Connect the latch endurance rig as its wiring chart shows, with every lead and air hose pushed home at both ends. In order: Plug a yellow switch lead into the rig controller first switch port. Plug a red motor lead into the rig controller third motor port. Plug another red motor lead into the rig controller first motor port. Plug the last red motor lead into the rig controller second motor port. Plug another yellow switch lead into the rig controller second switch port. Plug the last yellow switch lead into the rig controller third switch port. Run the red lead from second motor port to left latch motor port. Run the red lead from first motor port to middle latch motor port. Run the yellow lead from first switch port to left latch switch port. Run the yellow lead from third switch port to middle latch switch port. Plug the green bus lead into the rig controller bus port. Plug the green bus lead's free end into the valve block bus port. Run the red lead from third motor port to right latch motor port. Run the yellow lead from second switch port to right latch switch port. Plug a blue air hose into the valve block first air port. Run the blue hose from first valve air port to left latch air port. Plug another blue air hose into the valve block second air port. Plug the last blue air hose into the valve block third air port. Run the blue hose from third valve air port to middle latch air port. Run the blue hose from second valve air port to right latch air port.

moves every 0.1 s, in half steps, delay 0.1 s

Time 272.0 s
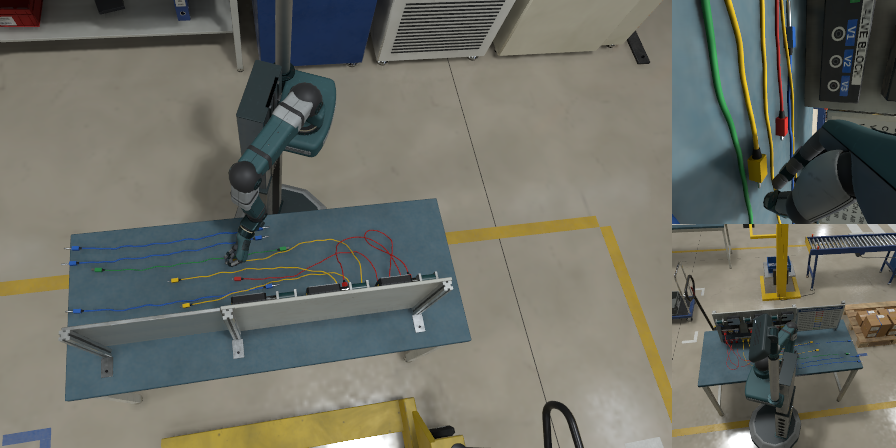C568 R449974396430569484523500403000t515535624i516558625m506544575e471847422

R531500504500494500500
R530502503500494500500
R520510501
R510520502500498500500
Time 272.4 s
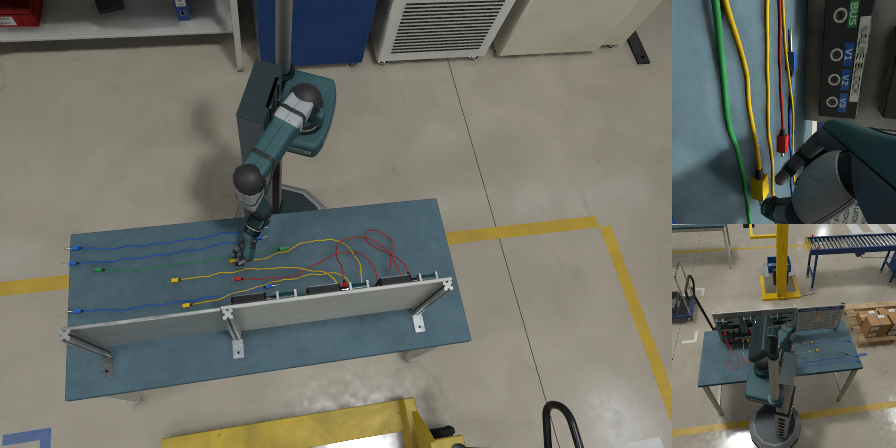C568 R455974397431569481527500404008t515530624i515563625m506544575e474847421

R497520500500500500500
R490516498500502500500
hold
R497502500
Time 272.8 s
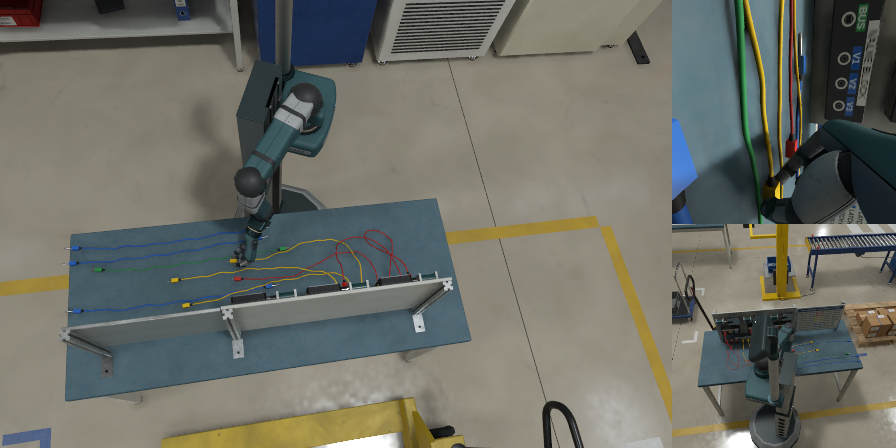C568 R455977397430569480527500404009t515530624i515563625m506544575e474851421

hold
Rt501505500i500496500
hold
Ri500496500
Rt501505500i500495500
